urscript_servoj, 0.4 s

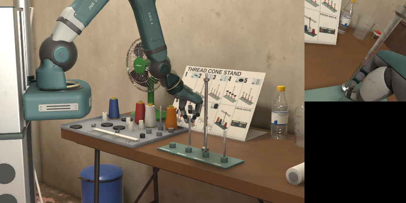R joints -12 31 134 -24 24, 510 125 871, 3 26 -97, 99 -12 0, 0, tips 15 37 124, 16 54 125, 7 45 63. Torso joints 643. Base. Camera 114 -1384 1233, 17 97 -19, 99 -17 0
servoj([-0.2121, 0.5325, 2.3354, -0.4143, 0.4221])
rq_move(255)
set_thumb([0.015, 0.037, 0.124])
set_index([0.016, 0.054, 0.125])
set_middle([0.007, 0.045, 0.063])
set_torso([0.643])
set_base([0.000, 0.000, 0.0000])

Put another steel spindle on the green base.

servoj([-0.2089, 0.5321, 2.3370, -0.4139, 0.4197])
set_thumb([0.016, 0.046, 0.121])
set_index([0.018, 0.045, 0.121])
set_middle([0.006, 0.045, 0.063])
set_base([0.000, 0.000, 0.0001])
